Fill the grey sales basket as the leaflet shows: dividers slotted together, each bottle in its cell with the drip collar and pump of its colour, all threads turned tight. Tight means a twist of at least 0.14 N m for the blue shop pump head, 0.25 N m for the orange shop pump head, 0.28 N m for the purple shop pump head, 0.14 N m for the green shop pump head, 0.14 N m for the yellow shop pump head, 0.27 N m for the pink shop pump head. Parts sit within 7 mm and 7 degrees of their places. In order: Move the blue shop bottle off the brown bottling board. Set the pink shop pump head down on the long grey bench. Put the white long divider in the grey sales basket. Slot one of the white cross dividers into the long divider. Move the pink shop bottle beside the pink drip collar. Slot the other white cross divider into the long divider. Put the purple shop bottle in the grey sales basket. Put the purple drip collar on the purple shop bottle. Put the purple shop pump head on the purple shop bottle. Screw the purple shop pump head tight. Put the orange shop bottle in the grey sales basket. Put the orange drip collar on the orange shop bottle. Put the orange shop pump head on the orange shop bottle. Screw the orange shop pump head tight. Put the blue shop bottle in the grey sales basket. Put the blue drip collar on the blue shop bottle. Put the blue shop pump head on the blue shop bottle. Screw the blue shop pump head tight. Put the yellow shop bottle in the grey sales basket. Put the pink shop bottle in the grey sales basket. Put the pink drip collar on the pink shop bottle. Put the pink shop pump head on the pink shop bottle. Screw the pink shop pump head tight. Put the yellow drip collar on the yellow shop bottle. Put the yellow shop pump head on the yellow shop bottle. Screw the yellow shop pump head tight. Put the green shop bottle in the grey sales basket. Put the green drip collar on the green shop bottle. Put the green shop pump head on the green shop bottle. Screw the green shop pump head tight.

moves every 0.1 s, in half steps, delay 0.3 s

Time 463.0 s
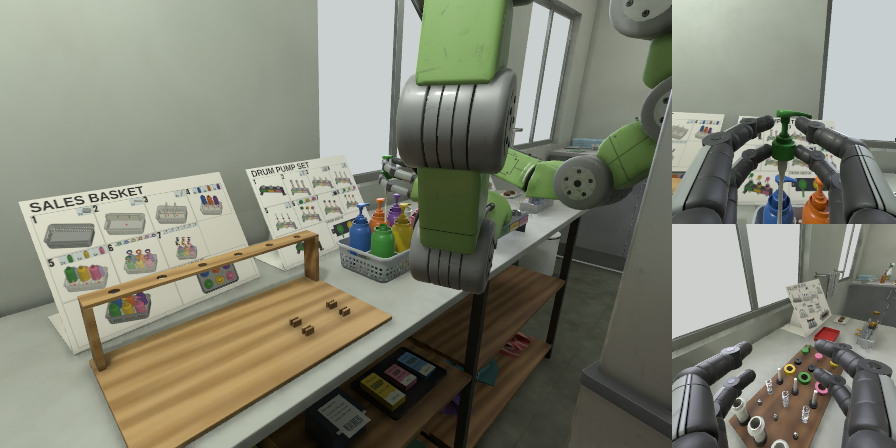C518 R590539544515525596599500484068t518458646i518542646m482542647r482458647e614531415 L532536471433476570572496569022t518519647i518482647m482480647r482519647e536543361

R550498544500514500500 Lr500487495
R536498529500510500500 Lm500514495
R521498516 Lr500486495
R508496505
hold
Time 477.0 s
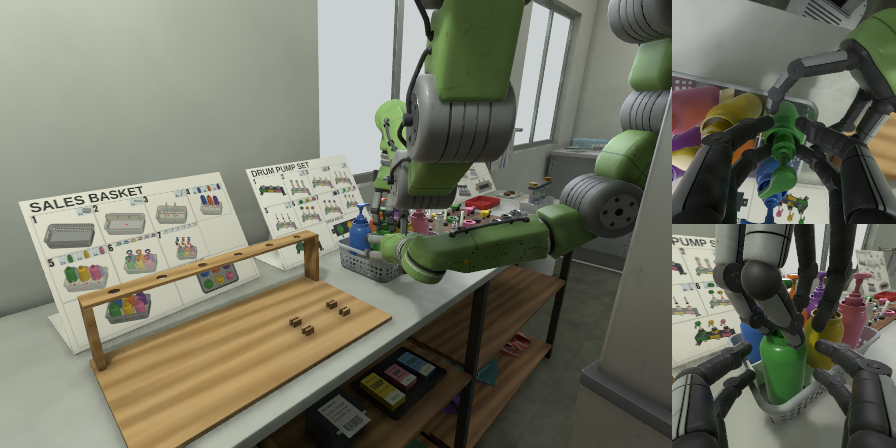C518 R531582468485524596599500516068t518458646i518542646m482542647r482458647e612540403 L533570472500600500455500411022t518519647i518481646m482480647r482521647e534528398

L501500502500480500500m500505499r500495499
R501502502
hold
L501500497502500499500
Lr500494498
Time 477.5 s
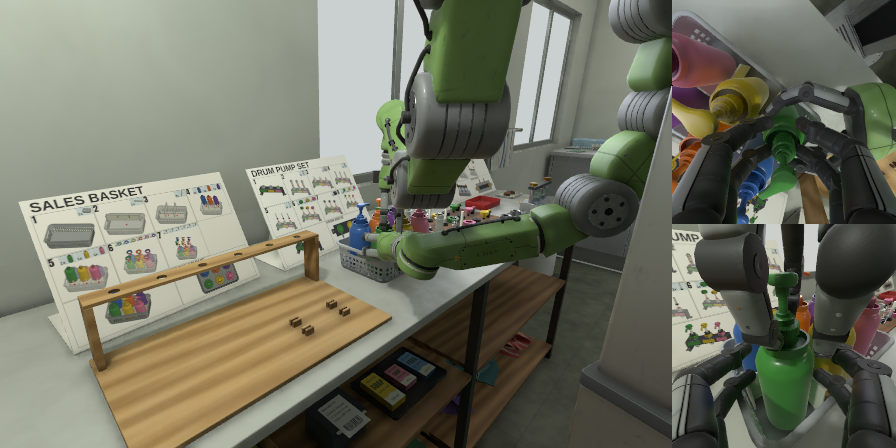C518 R530583474484524596599500516068t518458646i518542646m482542647r482458647e611540404 L534570474500600499486499401022t518519647i518481646m482480647r482521647e534528400

L499500498500500500500m500506498
hold
Rt500503500i500497500m500497500r500503500 Lr500494498
Rt500509500i500491500m500491500r500509500
Rt500501500i500498500m500498500r500502500 Lr500493498
Rt500509499i500486498m500486498r500515498 L502498499
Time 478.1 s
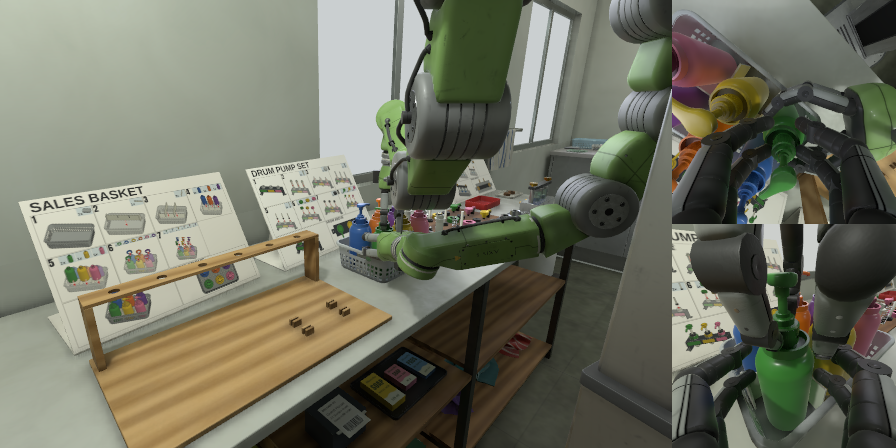C518 R530583474484524596599500516068t518458646i518542646m482542647r482458647e611540404 L534570474500600500486500401022t518519647i518481646m482480647r482520647e534528399

Rt500520495i500471492m500470492r500530492 Lm500507498
Rt500531491i500457484m500456484r500544484 Lr500492498
R501500497t500529490i500458483m500456482r500544482
Rt500527491
Ri500461484m500457483r500543483 L501500497500504500500r500491498
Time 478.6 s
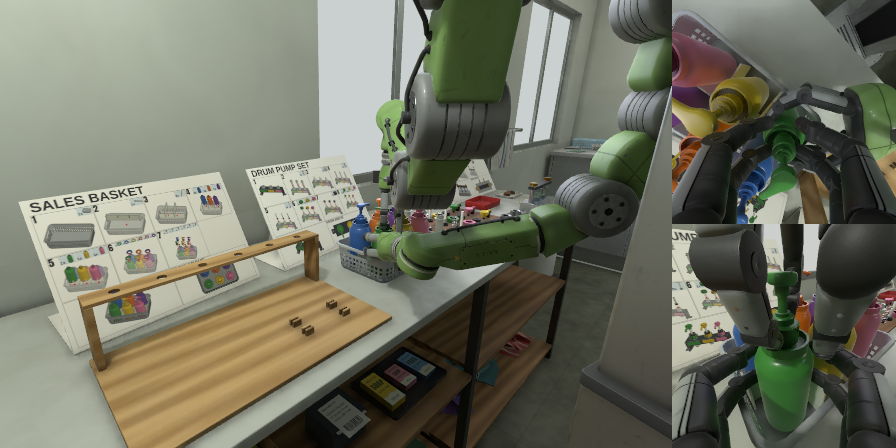C518 R530583474484524596599500516049t518468645i518533646m482535646r482465646e611540404 L534570474500600500486500401022t518519647i518481646m482480647r482521647e534528399

Rt500525492i500462485m500459485r500541485 L501500496500522500500
Rt500524492i500463486m500460485r500540485 L499500492500544500500r500490497
Ri500464486m500461486r500539486 L496500489500568500500
Rt499523493i500465487m500462487r500538487 L493500488500586500500
Rt499522493 L491500488500594500500r500489497
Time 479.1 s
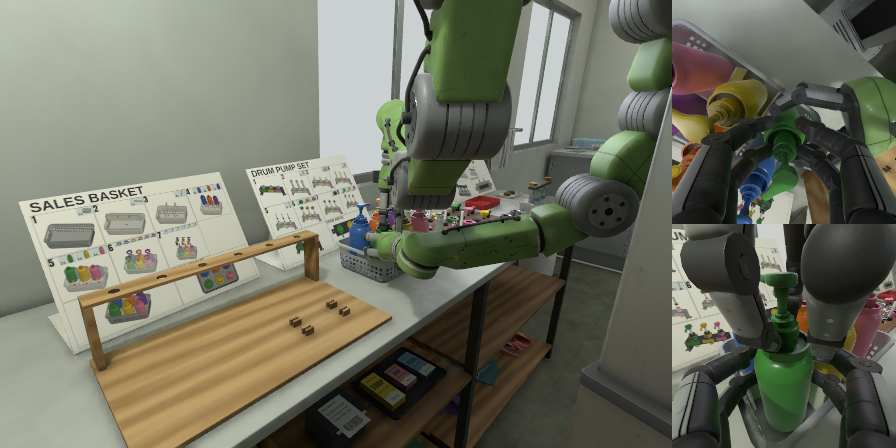C518 R530583474484525596599500516047t519469645i518531646m482534646r482466646e611540404 L534570473500600500469500405022t518519647i518481646m482481647r482521647e534528399

Ri500466488r500537487 L490500489500596500500m500507498
Rm500463487 L488500491500596500500
L487500494500596500500
L486500497500594500500r500489497
L485500499500594500500
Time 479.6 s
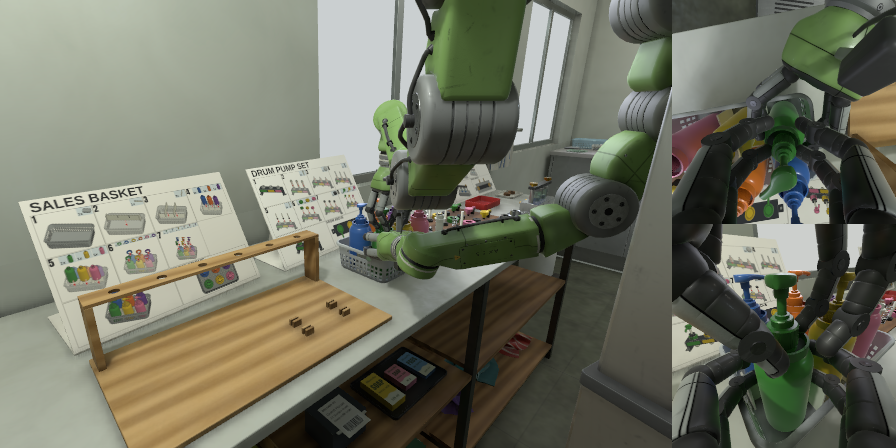C518 R530583474484525596599500516047t519469645i518531646m482534646r482466646e611540404 L531570470500600500407500462022t518519647i518481646m482480647r482520647e533527395

L485500501500596500500m500509498
L487500505500596500500
L488500507501594502500m500510497
L490500508501594502500m500511497r500491497
L491500510500594500500
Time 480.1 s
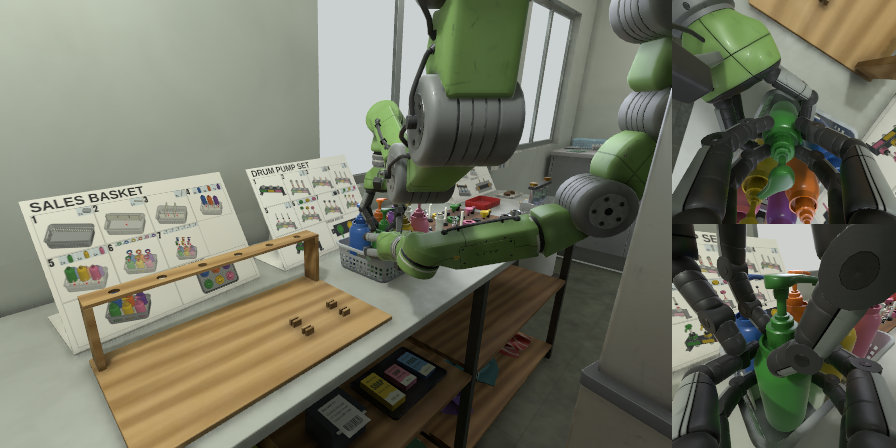C518 R530583474484525596599500516047t519469645i518531646m482534646r482466646e611540404 L527571470500600500413500550022t518519647i518481646m482478647r482518647e531524395

L493500511500594500500m500512496
L496500512502596499500r500492497
Re500502500 L497500514502596499500m500513496e499478509
L498500513503594501500
L503498514503594501500m500513496
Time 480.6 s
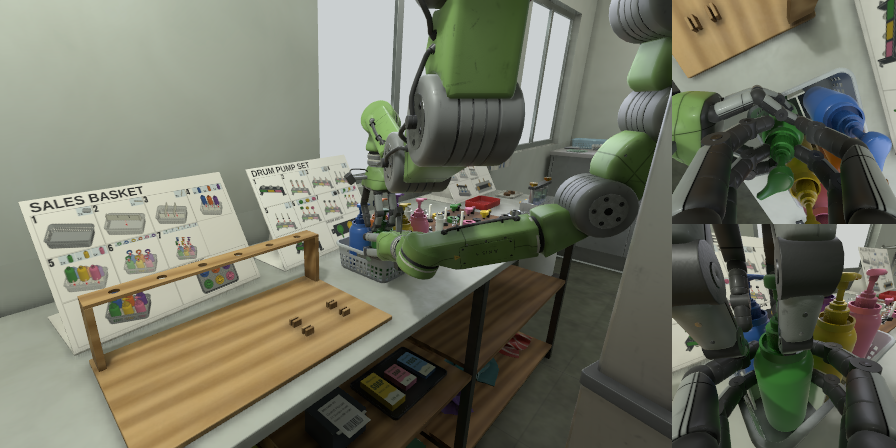C518 R530583474484525596599500516047t519469645i518531646m482534646r482466646e611540404 L525571474501600500486500599022t518519647i518481646m482479647r482518647e531520398

L505498513503594501500m500513496
L507500512501594502500m500514496
L510500511500596500500
L512498509502596499500m500514496
L513498506502594499500
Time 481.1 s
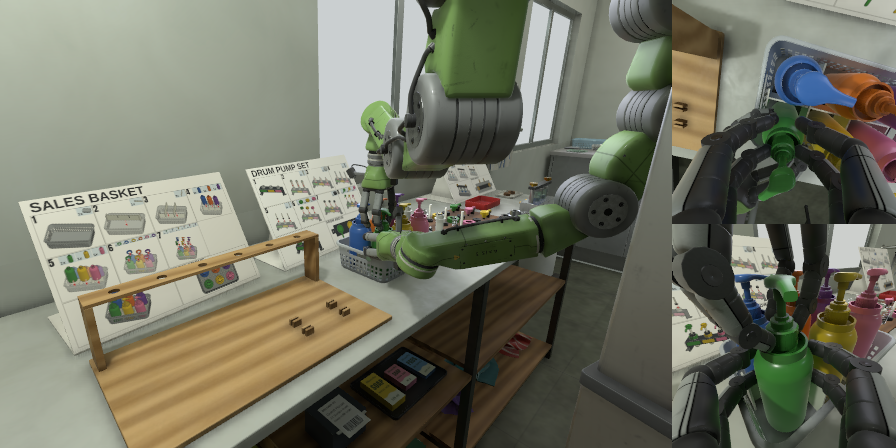C518 R529583474484525596599500516047t519469646i518531646m482534646r482466646e610540404 L526571477500600500569500573022t518519647i518481646m482480647r482519647e531514401

L514500503502590499500
L511498502502574499500m500513495
L509498501502552499500
L507500502502526499500r500489496
Lm500512496r500488496
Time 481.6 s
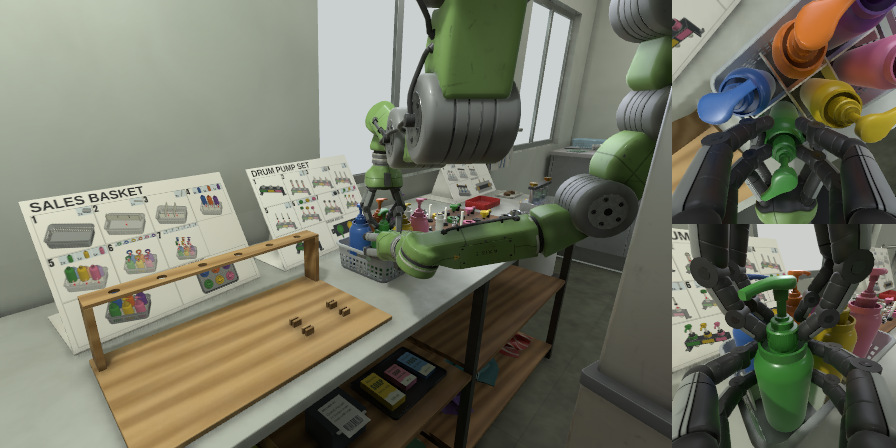C518 R530583474484525596599500516047t519469646i518531646m482534646r482466646e611540404 L529571478501600500600499497022t518519647i518481646m482481647r482521647e532511402

hold
Lr500487496
Lt500504500i500496500m500508497r500491497
Li500495500m500506497r500492497
Lt500504500m500505497r500493497
Lm500505497
Ri501467487m501463487r501537487 L502494499m500504498r500494498
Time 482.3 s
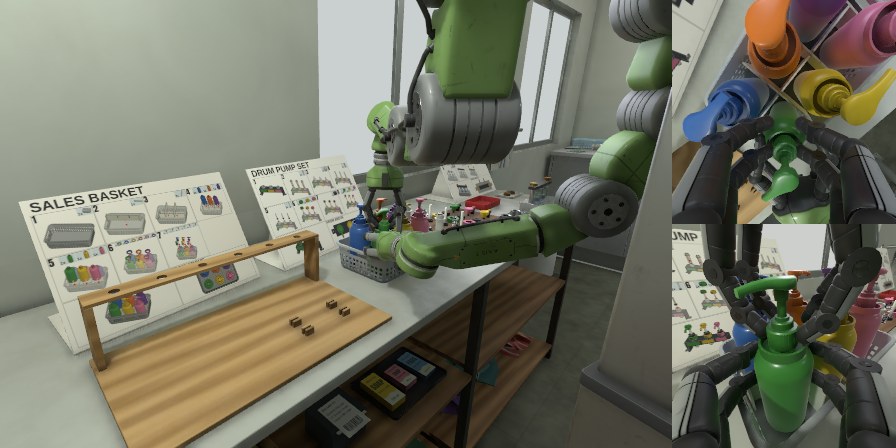C518 R530583474484525596599500516047t519469646i518531646m482534646r482466646e611540404 L530571479501600500599499486025t518521647i518480646m482481646r482521646e532511402

Ri501467487m501463487r501537487 L502480499m500504499r500495498
Ri501467488m501463488r501537488 L501464496m500503499
Ri501467488m501463487r501537487 L502446487r500495498
Ri501467488m501463487r501537487 L504442475m500499501r500500501
Rt499521493i501467488m501463487r501537487 L501448474m500495502r500505502
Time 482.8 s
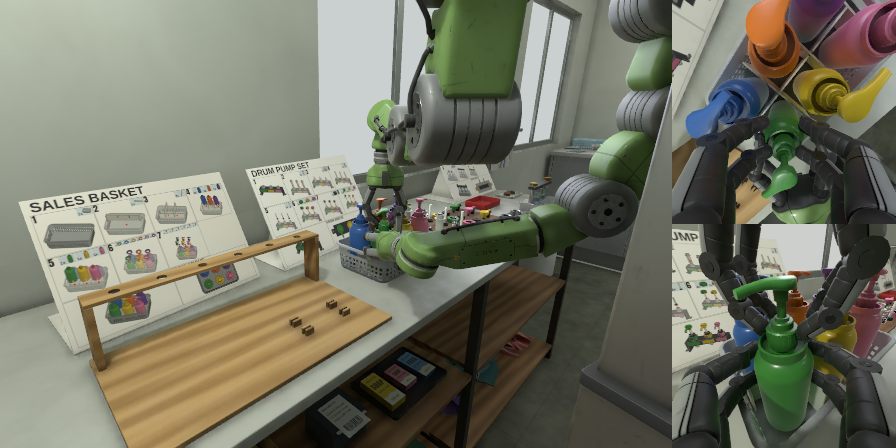C518 R530583474484525596599500516046t519469645i518531645m482534646r482466646e611540404 L530568478501600501599499486031t518524647i518477646m482481645r482519645e532509401

Ri501467488m501463487r501537487 L501458478498494501500m500496501r500506502
R502502499i501467488m501463487r501537487 L502478489498476501500
Ri501467488m501463487r501537487 L503494497498452501500
Ri501467488m501463487r501538487 L500498500498426501500
Ri501467488m501463487r501538487 L501500497498406501500
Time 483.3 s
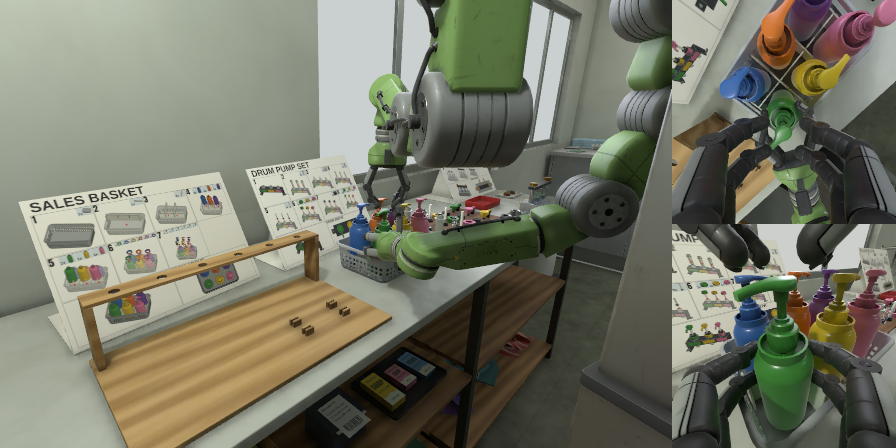C518 R530583474484524596599500516046t519469645i518531645m482534646r482466646e611540404 L530556473501600501600499493031t518524647i518476646m482477646r482522646e532506397

Ri501467488m501463487r501538487 L501500497500398500500
Ri502467488m502463487r502537487 L501500497500398500500
Ri502467488m502463487r502537487 L499498498500398500500
Ri502467488m502463487r502538487 L502498499500396500500
Ri502467488m502463487r502538487 L502500499500398500500
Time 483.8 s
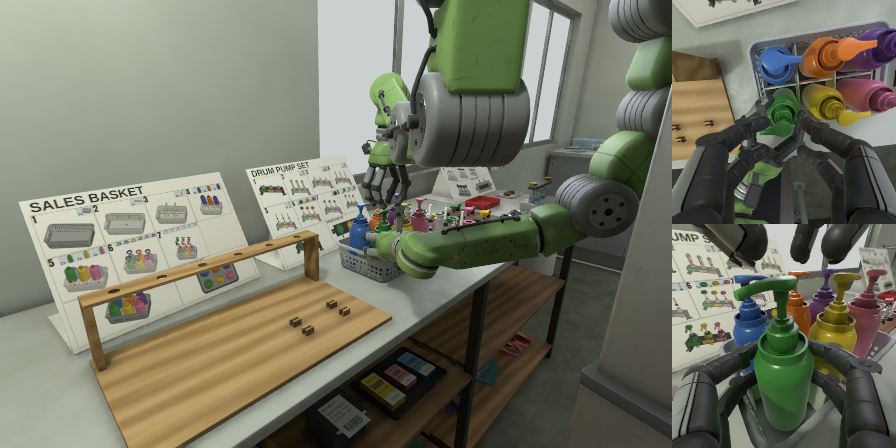C518 R530583474484524596599500516046t519469645i518531645m482534646r482466646e611540404 L530556473500600500571500571031t518524647i518476646m482477646r482523647e532510398

Ri502467488m502463487r502538487 L501500497500398500500
Ri502467488m502463487r502538487 L501498497500398500500
Ri502467488m502463487r502537487 L502498499499398498500
Ri502467488m502463487r502538487 L500500500497398499500e499508509
Ri502467488m502463487r502538487 L499500498498396501500e500502506
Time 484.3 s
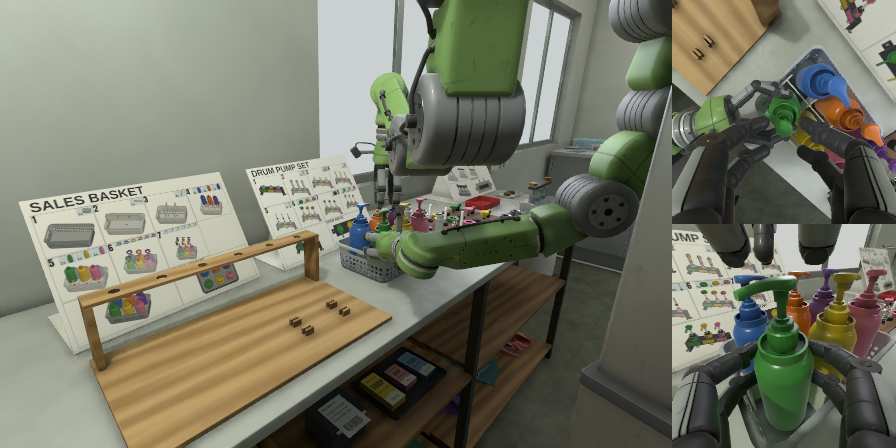C518 R530583474484524596599500516046t519469645i518531645m482534646r482466646e611540404 L530556473500600501480499598031t518524647i518476646m482477646r482523647e532515399

Ri502467488m502463487r502538487 L501500497500398500500e501498502
Ri502467488m502463487r502538487e498500501 L501498497500398500500e499494498
Ri502467488m502463487r502537487 L501498497500398500500
Ri502467488m502463487r502537487e500504500 L501500497500398500500e501502502
Ri502467488m502463487r502538487 L502500499500398500500e501498504
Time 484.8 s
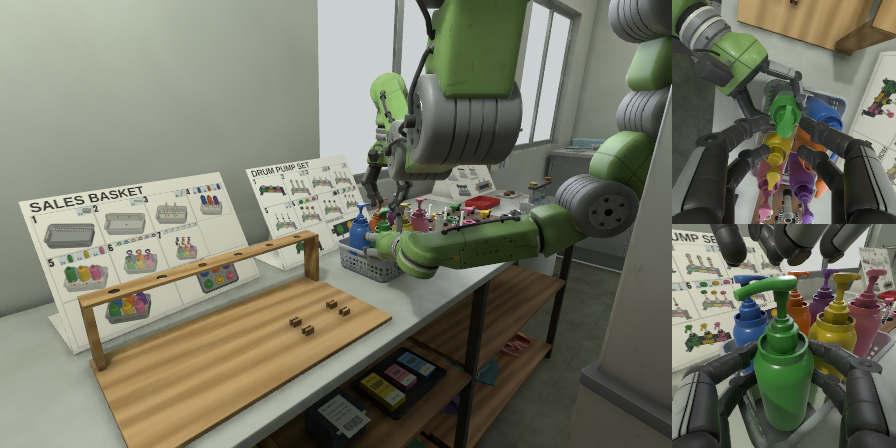C518 R530583474484524596599500516046t519469645i518531645m482534646r482466646e611540404 L530556473501600500407500538031t518524647i518476646m482477646r482523647e532516399

Ri502467488m502463487r502538487 L500500500500402500500
Ri502467488m502463487r502538487e500502500 L500498500500420500500e499496503
Ri502467488m502463487r502538487 L499502498500444500500
Ri502467488m502463487r502537487 L501518497500472500500
Ri502467488m502463487r502538487 L501534497
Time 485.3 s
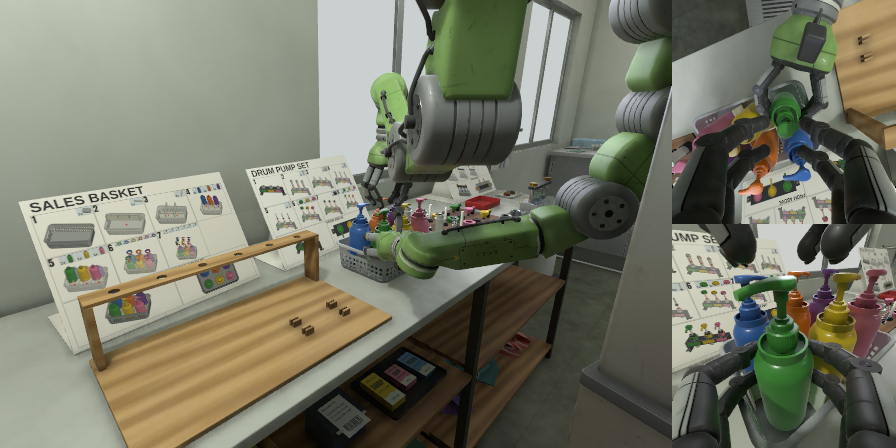C518 R530583474484524596599500516046t519469645i518531645m482534646r482466646e611541404 L530556474500600500413500451031t518524647i518476646m482477646r482523647e532516400

Ri502467488m502463487r502538487 L501538497
Ri502467488m502463487r502538487 L502536499
Ri502467488m502463487r502538487 L502520499
Ri502467488m502463487r502538487
Ri502467488m502463487r502538487 L501500497
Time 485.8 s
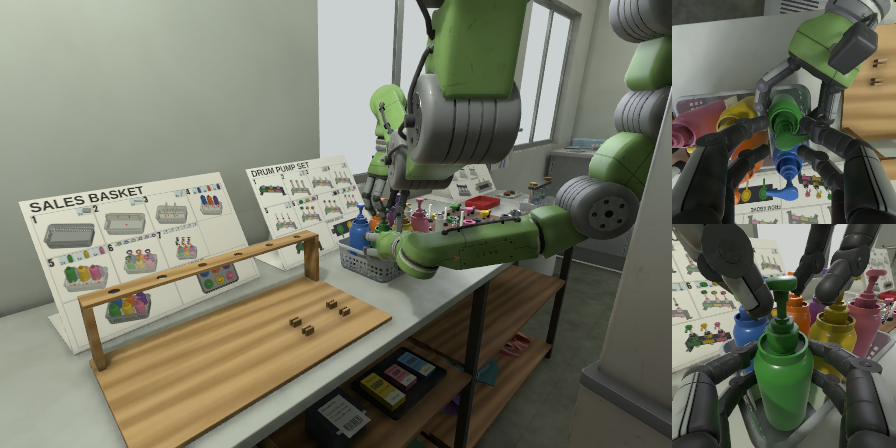C518 R530583474484524596599500516046t519469645i518531645m482534646r482466646e611541404 L530564473500600500420500440031t518524647i518476646m482477646r482523647e532521399

Ri502467488m502463487r502538487
Ri502467488m502463487r502538487 L499498498500502500500t500497500i500503500m500503500r500496500
Ri502467488m502463487r502538487 L499498498500510500500t500495500i500505500m500504500r500495500
Ri502467488m502463487r502538487 L499500498500520500500t500495500m500504500r500495500
Ri502467488m502463487r502538487 L499500498500534500500t500495500i500505500m500504500r500495500
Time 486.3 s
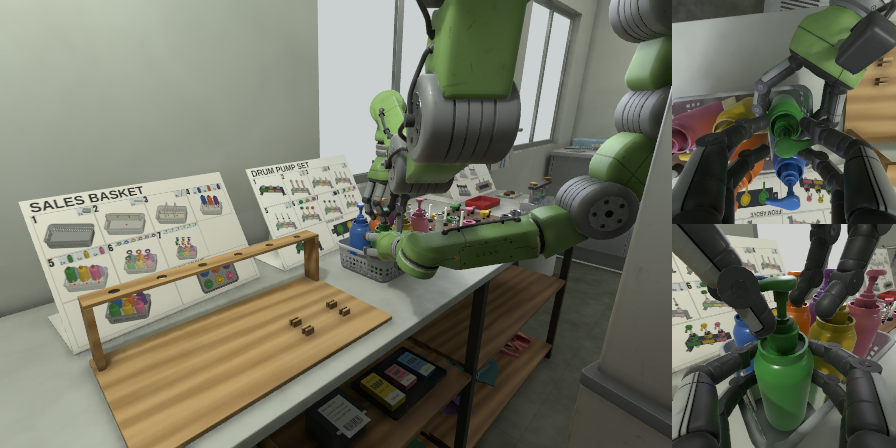C518 R530583474484524596599500516046t519469645i518531645m482534646r482466646e611541404 L530565473500600500419500441030t518523647i518477646m482477646r482523647e532521399

Ri502467488m502463487r502537487 L499498498500546500500t500495500i500505500m500504500r500495500
Ri502467488m502463487r502538487 L499498498500550500500t500495500i500505500m500504500r500495500
Ri502467488m502463487r502538487 L499498498500556500500t500495500i500505500m500504500r500495500
Ri502467488m502463487r502538487 L497500497500574500500t500495500i500505500m500504500r500495500
Ri502467488m502463487r502538487 L497500499500590500500t500495500i500505500m500504500r500495500
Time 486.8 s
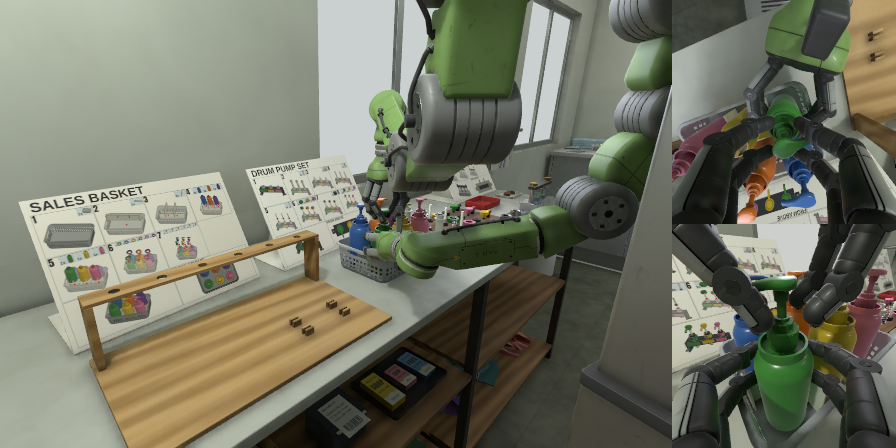C518 R530583474484525596599501516046t519469645i518531646m482534646r482466646e611541404 L530565473500600500404500471015t518515647i518484646m482483646r482515647e532520398

Ri502467488m502463487r502538487 L497500499500598500500t500495500i500505500m500504500r500495500
Ri502467488m502463487r502538487e500502500 L498500501500600500500t500495500i500505500m500505500r500494500e497478499
Ri502467488m502463487r502538487 L496500501500600500500t500495500i500505500r500494500
Ri502467488m502463487r502538487 L498500501500600500500t500496500i500505500m500505500
Ri502467488m502463487r502538487 L499500503500600500500m500505500
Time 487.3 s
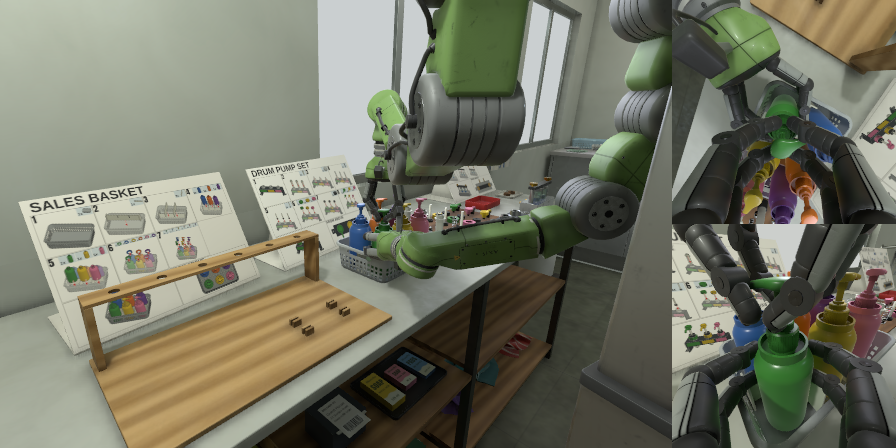C518 R530583474484525596599501516046t519469645i518531646m482534646r482466646e611541404 L529565473500600500415500552001t519508647i518491647m482489646r482508647e532516398

Ri502467488m502463487r502538487 L499500503500600500500m500505500
Ri502467488m502463487r502538487 L501500502502600499500t500495498i500506497m500504498r500494497
Ri502467488m502463487r502538487 L501500504502600499500i500507497m500504498r500494497
Ri502467488m502463487r502538487 L501500504500600500500t500487493i500519490m500516491r500482490
Ri502467488m502463487r502538487 L503500503500600500500t500475484i500535476m500533478r500466476
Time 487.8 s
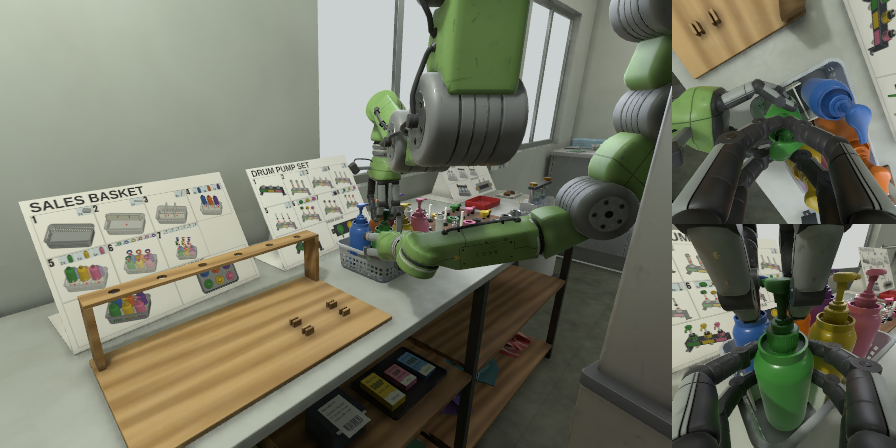C518 R530583474484525596599501516046t519469645i518531646m482534646r482466646e611541404 L528565474500600500493500600000t519506647i518493648m482493647r482506647e532512398

Ri502467488m502463487r502538487 L503498501500600500500t500470480i500541469m500539471r500460469
Ri502467488m502463487r502537487 L504498501500598500500
Ri503467488m503463487r502537487 L504498501502600499500
Ri503467488m503463487r503538487e500502500 L504498501502596499500e500480500
Ri503467488m503463487r503538487 L504500499500578500500
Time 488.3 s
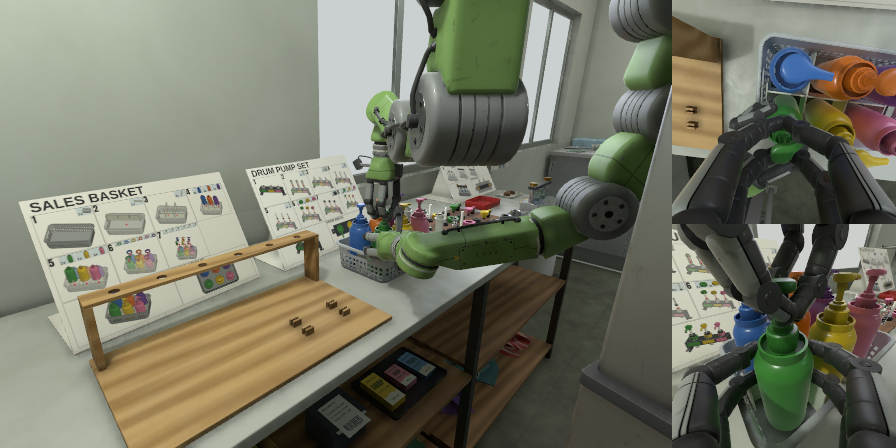C518 R530583474484525596599500516046t519469645i518531645m482534646r482466646e611541404 L529565475500600499577501563000t519503646i518494647m482493646r482503645e532508399

Ri503467488m503463487r503538486 L502500499500554500500
Ri503467488m503463487r503537486 L500500500500528500500
Ri503467488m503463487r503537487
Ri503467488m503463487r503537487
Ri503467488m503463487r503537487
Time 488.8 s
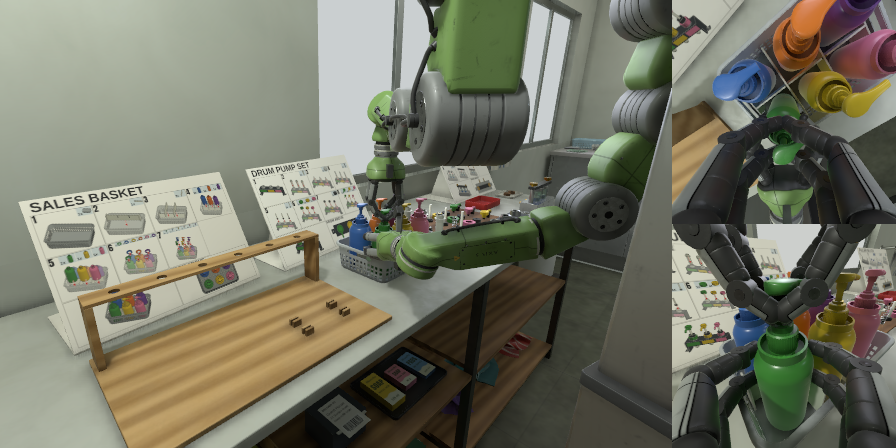C518 R530583474485524596599500516046t519469645i518531645m482534646r482466646e611541404 L529565476500600500600500507000t520503646i518494647m482494646r482503646e532504399

Ri503467488m503463487r503538486 L501498497501504502500
Ri503467488m503463487r503538486 L501498497501512502500
Ri503467488m503463487r503537487 L501500497503518501500
Ri503467488m503463487r503537487 L502500499502522499500r500461470
Ri503467488m503463487r503537487 L502500499500522500500
Ri503467488m503463487r503538486
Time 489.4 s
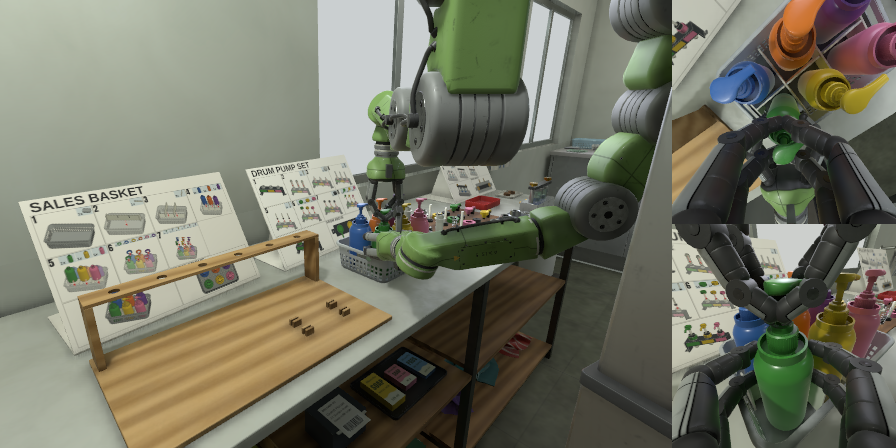C518 R530583474485524596599500516046t519469645i518531645m482534646r482466646e611541404 L530565476500600500600500502000t520503646i518494647m482494646r482503646e532504398

Ri503468489m503463488r503538487
Ri503468489m503463488r503538487 L499500498t498474482
Ri503468489m503463488r503537487
Ri503468488m503463487r503538486 L499500498501500502500i500540470m500536474r500461471
Ri503468488m503463487r503538486 L500500500501484502500t498485490i500528482m500524484r500474482
Rt499522493i503468488m503463487r503538486 L500500500501464502500t498505498i500504495m500501497r500499496
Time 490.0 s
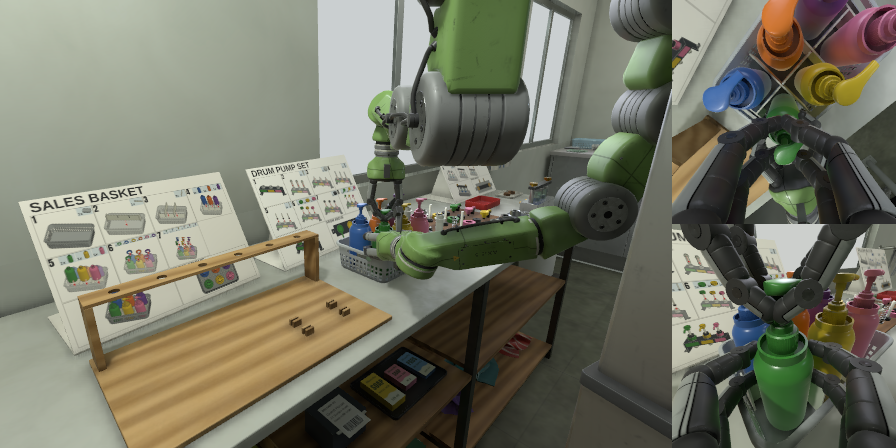C518 R530583474485524596599500515046t519469645i518530645m482534646r482465646e611541404 L530565476500600500600500492000t520502645i518493647m482495645r482504646e532503399

Ri503468488m503463487r503538486 L497500499502442499500t499517501i500487500m500486501r500516500
Ri503468489m503463488r503538487 L497500497502428499500t499518501i500485500m500485501r500517501
Ri503468489m503463488r503537487 L497498497500436500500i500486502m500487502
Ri503468489m503464488r503537487 L499498498501454502500t500505501
Rt499521494i503468489m503464488r503538487 L499500498501476502500
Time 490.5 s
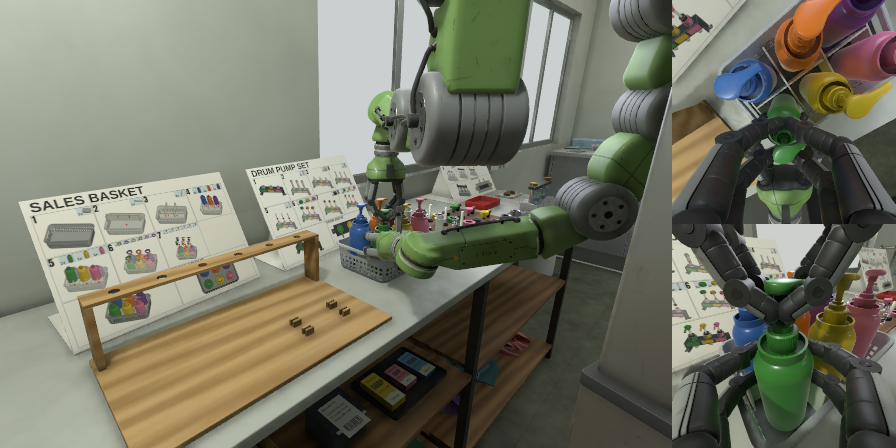C518 R530583474485525596599500516046t519469645i518531645m482534646r482466646e611541404 L529565476500600500597500526007t519512645i518490645m482489645r482510645e532506398

Ri503468489m503464488r503538487 L501496497500492500500t500499500
Ri503468489m503464488r503538487 L502480499
Ri503468489m503464488r503537487 L502466499
Ri503468489m503464488r503537487 L499456498
Ri503468489m503464488r503537487 L499456498
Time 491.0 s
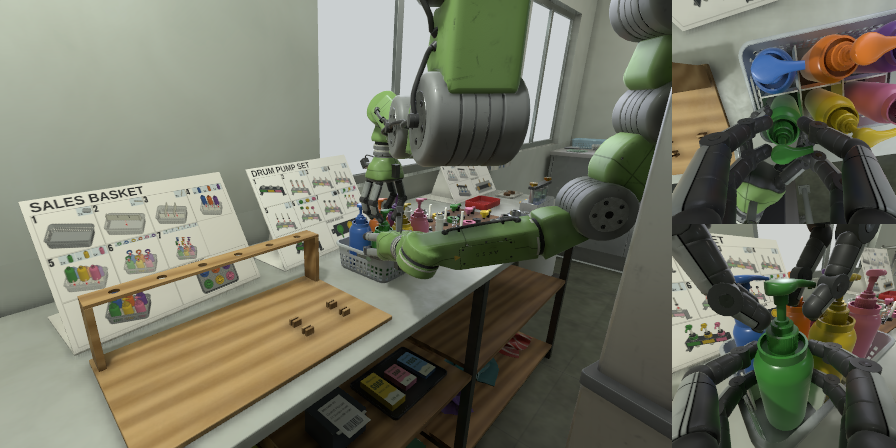C518 R530583474484525596599500516046t518469645i518531645m482534646r482466646e611541404 L529565475500600500585500553026t519521647i518480646m482479647r482521647e532506398

Ri503468489m503464488r503537487 L501474497
Ri503469489m503464488r503537487
Ri503469489m503464488r503537487
Ri503469489m503464488r503537487
Rt499515496i502477493m502474493r502527492 Lt500504500i500496500m500497500r500503500
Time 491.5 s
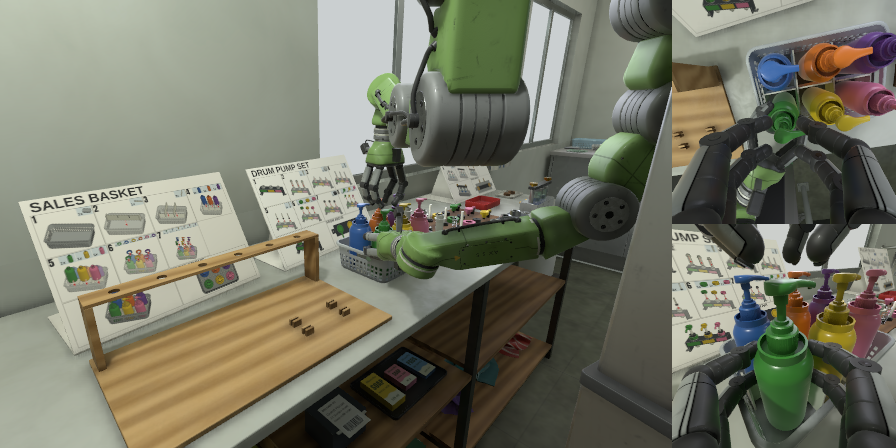C518 R530583474484525596599500516046t518469645i518531645m482534646r482465646e611541404 L529556475500600500585500553025t518521647i518480646m482479647r482521647e532503399

Rt500504499i501493499m501492499r501508499 Lt500509500i500491500m500491500r500509500
Rt500499500i500501500m500501500r500499500 Lt500514500i500486500m500486500r500514500
Rt500499500i500501500m500501500r500499500 Lt500514500i500486500m500485500r500514500
Rt500499500i500501500m500501500r500499500 Lt500509500i500490500m500490500r500510500
Rt500498500i500501500m500502500r500498500
Rt500494500i500507500m500506500r500494500
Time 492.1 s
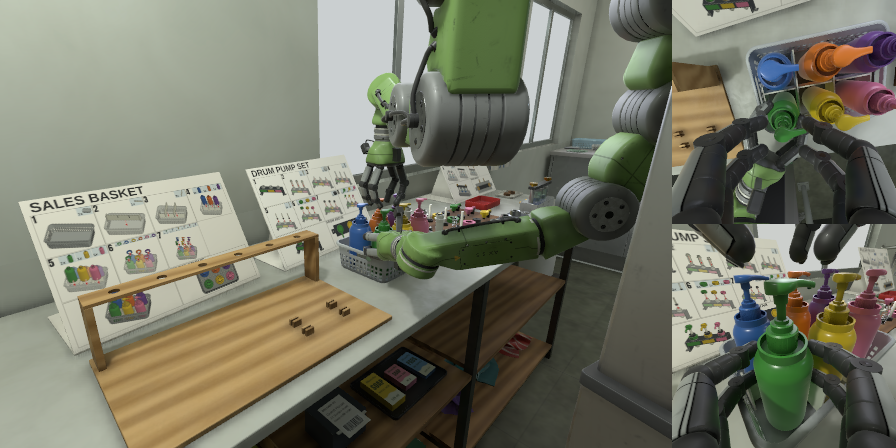C518 R530583474484524596599500516050t519467646i518532646m482536646r482464646e611541404 L529556475500600500585500553046t518532647i518470647m482470647r482531647e532502399

Rt500491500i500510500m500508500r500492500
Rt500493501m500508501r500492501
Rt500497501i500504501m500507501r500493501
R502500493m500505501 L497494499
R504496475m500504500r500496500 L490478497
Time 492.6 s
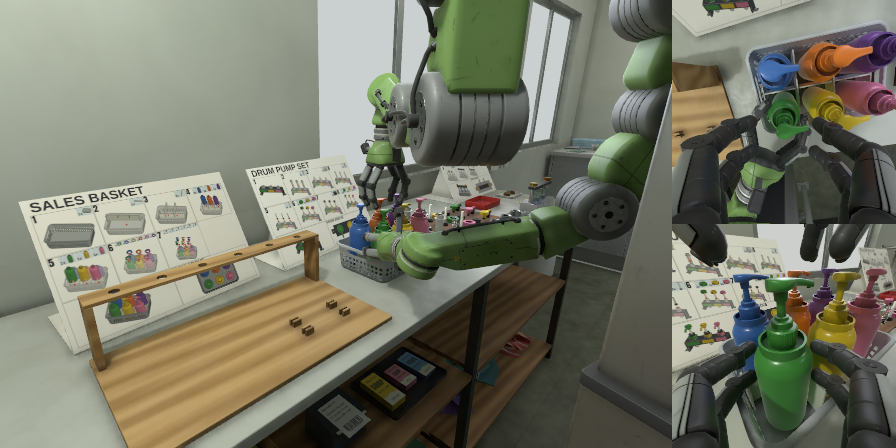C518 R530583474484524596599500516065t519459646i518540646m482541646r482459646e611541404 L529556475500600500585500553059t518538647i518463647m482462647r482538647e532502399

R509490454m500502500 L476466492
R514486438 L443472484
R521486429m500498500 L415484478
R538490422m500496500r500503500 L401492474
R554496419m500495500r500505500 L399494475
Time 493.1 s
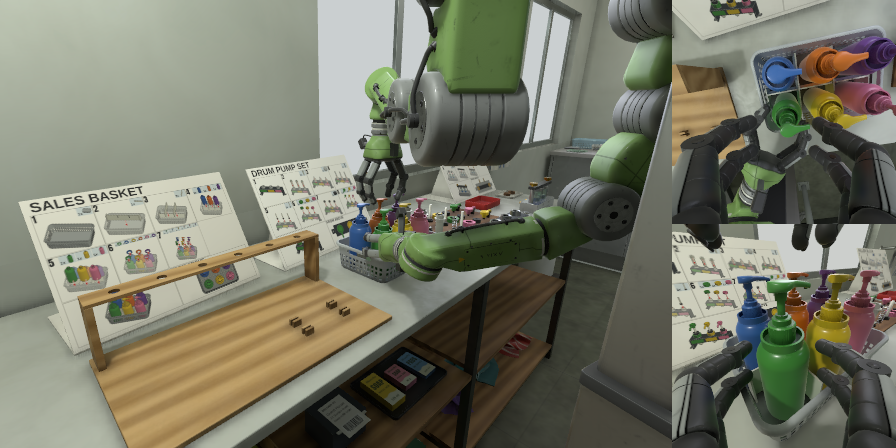C518 R531582469484524596599500516069t519458647i518542647m482547647r482454647e613541403 L526552475500600500585500553059t518538647i518463647m482462647r482538647e531500398

R562498418 L399494475
R562500420 L402492476
R562500424 L406492477
R554500432 L414494480
R540500447 L435496485
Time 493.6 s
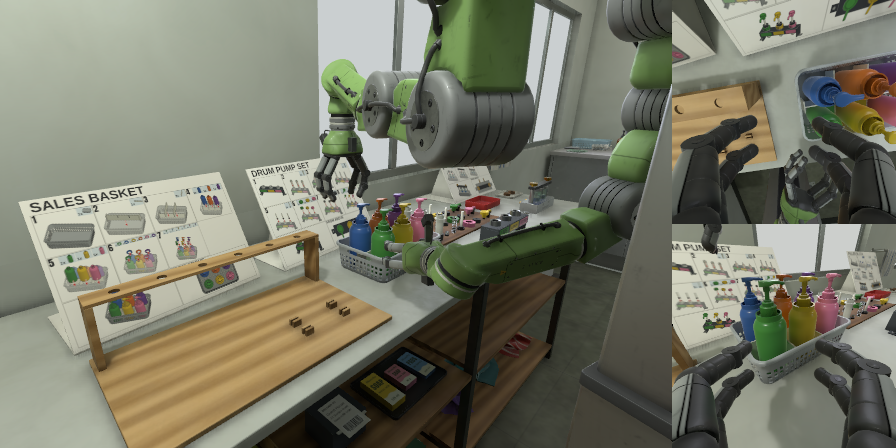C518 R543580446484524596599500517068t519458647i518542647m482543647r482457647e626540404 L497549468500600500585499553059t518538647i518463647m482462647r482538647e520498396

R526500465 L459498487
R513500483 L482498492
R506498494
hold
hold
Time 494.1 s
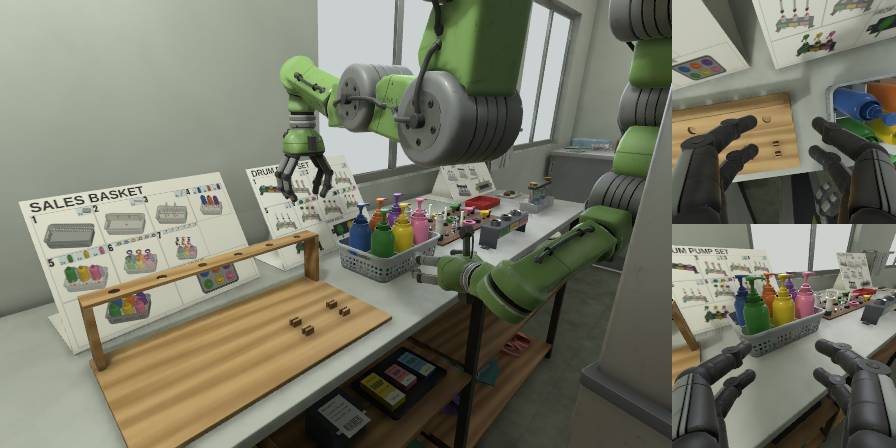C518 R554580432484524596599500517068t519458647i518542647m482542647r482458647e628539407 L479548464500600500585500553059t518538647i518462647m482462647r482538647e513496396

R502500499 L502498499
hold
R502500499 L502498499
R504500499
hold
